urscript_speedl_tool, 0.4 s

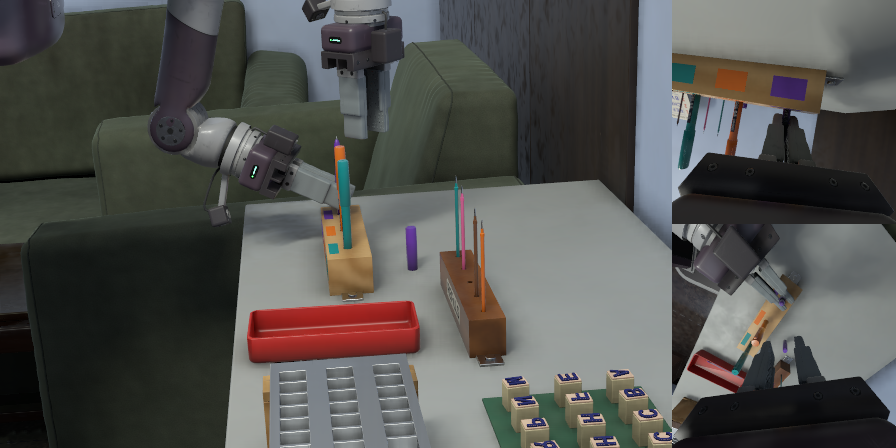R 19 300 1301, 0 100 0, 65 0 76, 30. L -16 398 1342, 89 43 -14, 15 0 99, 9. Base. Camera 466, -2 31 95, 100 6 0

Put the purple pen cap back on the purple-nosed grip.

speedl(in_tool([-0.127, -0.019, 0.136, 0.00, 0.00, 0.00]), a=5) # right
rq_move(174) # right
speedl(in_tool([0.000, 0.000, 0.000, 0.00, 0.00, 0.00]), a=5) # left
rq_move(255) # left
set_base([0.000, 0.000, 0.000])
